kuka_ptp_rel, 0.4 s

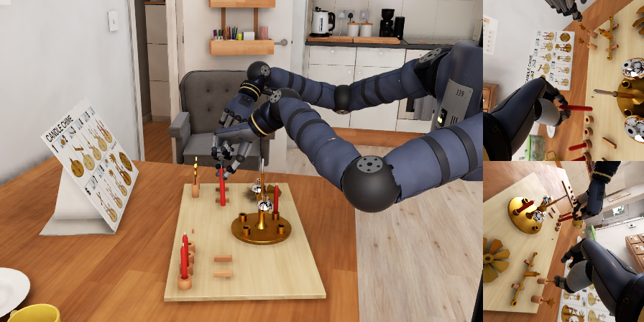R joints 53 46 -38 87 88 -70 -69, 627 -236 186, 43 3 -90, 8 99 7, 19, tips 15 23 124, 15 70 126, 6 43 74, -10 40 66, -21 39 60. L joints 70 18 -70 93 32 -75 17, 637 6 187, 37 29 -88, -71 70 -7, 0, tips 15 -36 124, 16 -58 126, 7 -45 63, -10 -43 56, -22 -41 51. Torso joints 643. Base. Camera 582 1019 592, 1 -94 -35, -100 -1 1

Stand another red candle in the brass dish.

R: PTP_REL {A1 0.04, A2 -0.06, A3 -0.04, A4 -0.01, A5 -0.07, A6 -0.01, A7 0.06}
R: GRIP(19.1)
L: PTP_REL {A1 -1.71, A2 -9.09, A3 -3.55, A4 -0.05, A5 -6.75, A6 -6.72, A7 8.70}
